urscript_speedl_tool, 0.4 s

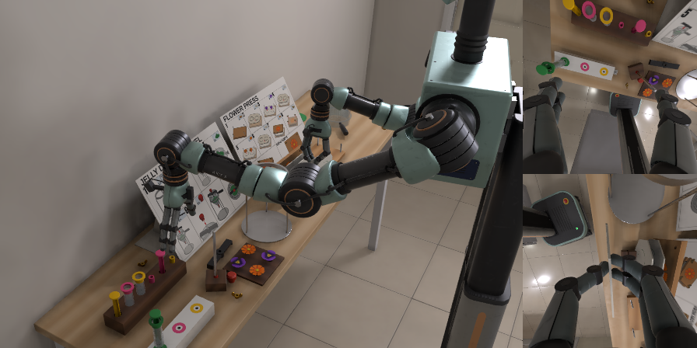R 183 1019 1600, -6 99 -14, -83 3 55, 0, tips 0 -7 145, 12 7 146, -12 7 146. L -197 930 1137, 0 100 0, 31 0 95, 126, tips 0 75 145, 12 -74 147, -12 -74 147. Base. Camera 1229, 0 56 83, 100 -1 0

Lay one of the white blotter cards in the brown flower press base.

speedl(in_tool([0.002, 0.002, 0.000, 0.00, 0.04, 0.00]), a=5) # right
rq_move(255) # right
set_thumb([0.000, 0.000, 0.000]) # right
set_index([0.000, 0.000, 0.000]) # right
set_middle([0.000, 0.000, 0.000]) # right
speedl(in_tool([0.001, 0.000, 0.001, 0.00, 0.00, 0.00]), a=5) # left
rq_move(0) # left
set_thumb([0.000, 0.000, 0.000]) # left
set_index([0.000, 0.000, 0.000]) # left
set_middle([0.000, 0.000, 0.000]) # left
set_base([0.000, 0.000, 0.000])
